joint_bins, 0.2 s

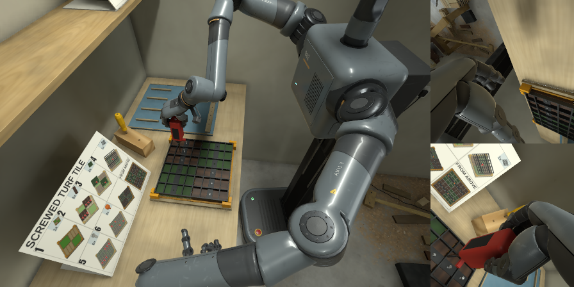R joints 106 42 -114 112 60 -70 102, 573 -49 1117, -3 -27 -96, 100 -8 -1, 34, tips 23 20 123, 26 72 125, 6 70 124, -14 43 57. L joints 52 66 -68 55 135 -106 115, 486 367 1037, -3 -97 -24, 76 -18 63, 94, tips 17 8 123, 29 -101 125, 6 -103 125, -13 -40 67. Torso joints 827. Base. Camera 448 561 1726, -3 -63 -77, -100 5 0

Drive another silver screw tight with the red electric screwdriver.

126 128 130 127 139 112 145 51 128 128 129 128 128 128 128 128 128 128 128 128 128 129 128 129 128 128 128 250 128 128 128 128 128 128 128 128 128 128 128 128 128 128 128 128
